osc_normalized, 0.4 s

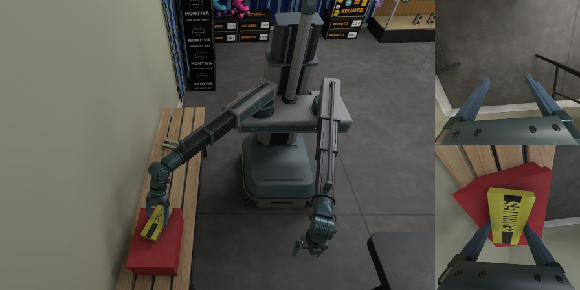R 649 -655 606, 41 -14 -90, 32 95 0, 70. L 774 -45 583, 0 0 -100, 0 100 0, 80. Camera 1148 -346 1624, -68 -4 -74, -3 100 -4

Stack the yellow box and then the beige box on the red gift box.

[0.200, -0.048, 0.001, 0.001, 0.006, 0.374, -0.61, 0.000, 0.000, 0.000, 0.000, 0.000, 0.000, -1.00]
